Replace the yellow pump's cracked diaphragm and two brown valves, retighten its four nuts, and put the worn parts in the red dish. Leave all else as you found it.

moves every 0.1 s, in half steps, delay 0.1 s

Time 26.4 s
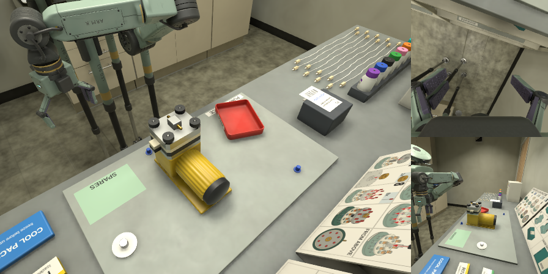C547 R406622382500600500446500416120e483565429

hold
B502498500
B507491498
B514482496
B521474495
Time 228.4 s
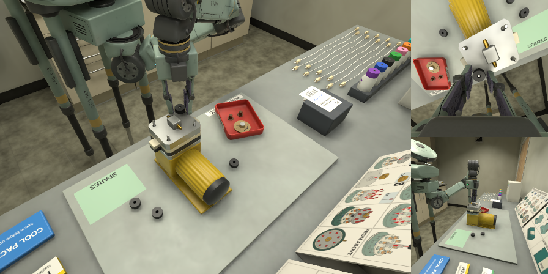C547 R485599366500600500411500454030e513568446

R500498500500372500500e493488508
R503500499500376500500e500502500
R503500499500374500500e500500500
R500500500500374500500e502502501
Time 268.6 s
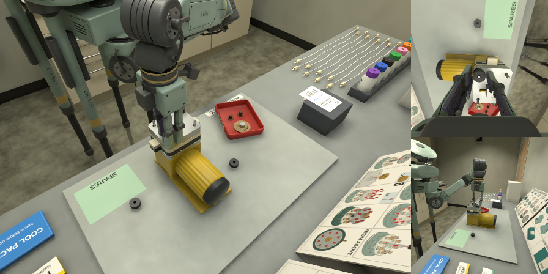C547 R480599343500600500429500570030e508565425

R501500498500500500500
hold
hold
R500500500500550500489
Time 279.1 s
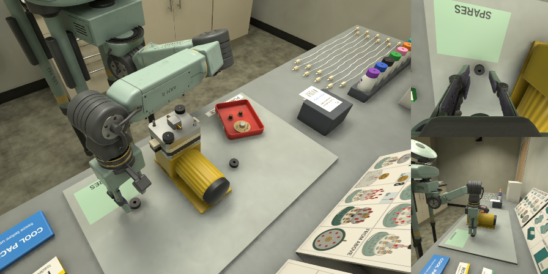C547 R459630321500600500563500578040e506580397

hold
R500500500500500500500
hold
hold
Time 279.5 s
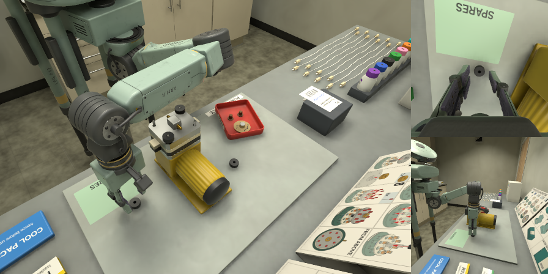C547 R459630321500600500562500578040e506580398

hold
R503514499
R503528499
R502532501500502500500
R500526500500502500478
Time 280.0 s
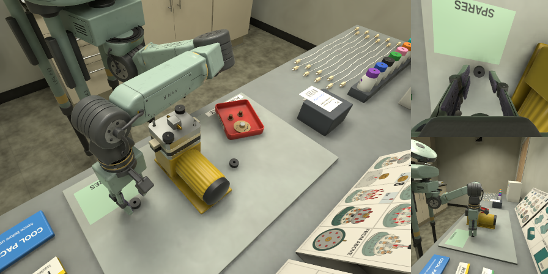C547 R459634321500600500562500578040e507581397

R500514500
R500508500
hold
hold
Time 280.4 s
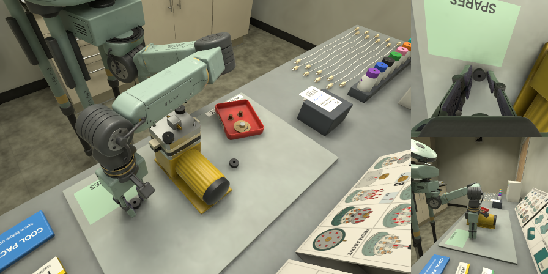C547 R459637321500600500563500578025e507582397

hold
R500468500500488500500
R501432503500474500500e490472505
R502396507500456500490e490472505
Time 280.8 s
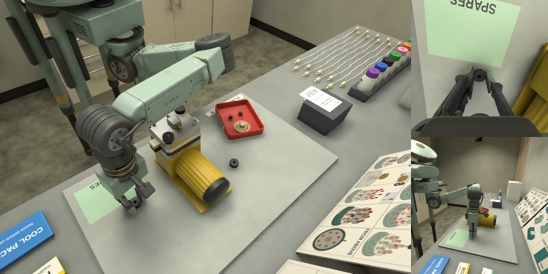C547 R459633321500600500559500581024e506580398

R503380514500440500500e485458511
R507374526500430500500e483450522
R512378541500428500500e489454530
R522392562500428500500e498456551
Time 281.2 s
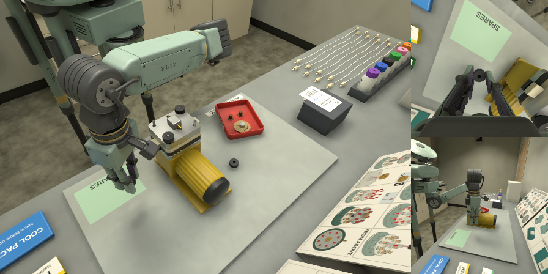C547 R460609325500600499521501598023e504571402

R531408582502428501500e507454573
R536438603503428499500e525478586
R538468610502432501500e532494597
R534500592502442501500e528500592
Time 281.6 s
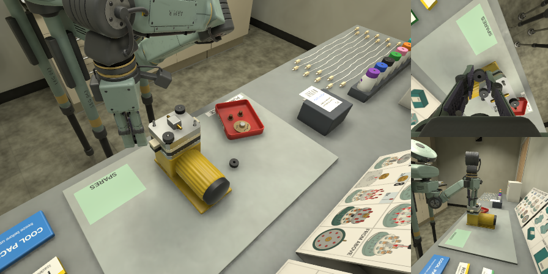C547 R466592343500600499471501596023e508566419

R524516567504456501500
R511518534504478501500
R504512512502492501500
hold
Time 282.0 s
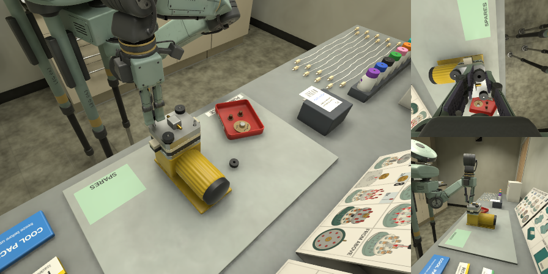C547 R470594354500600500447500585023e510566429

hold
hold
R501502498
R501506498500502500500
R501508498
